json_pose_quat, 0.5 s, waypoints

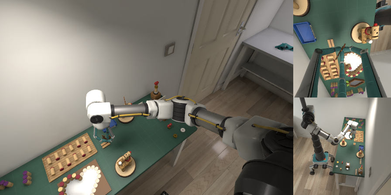R 578 -3 151, -8 9 -99, -69 72 12, 2, tips 0 -10 201, 6 3 200, -6 3 200. Base. Camera 163 111 940, 46 -46 -76, -70 -71 0
{"arm": {"position": [0.578, -0.003, 0.151], "rotation": [0.020, 0.372, -0.926, -0.055], "gripper": 0.002, "thumb": [0.000, -0.010, 0.201], "index": [0.006, 0.003, 0.200], "middle": [-0.006, 0.003, 0.200]}, "base": [0.000, 0.000, 0.000]}

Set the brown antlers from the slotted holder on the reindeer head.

{"arm": {"position": [0.502, -0.010, 0.183], "rotation": [0.012, 0.098, -0.989, -0.112], "gripper": 0.000, "thumb": [0.000, -0.002, 0.199], "index": [0.004, -0.002, 0.198], "middle": [-0.003, -0.003, 0.198]}}
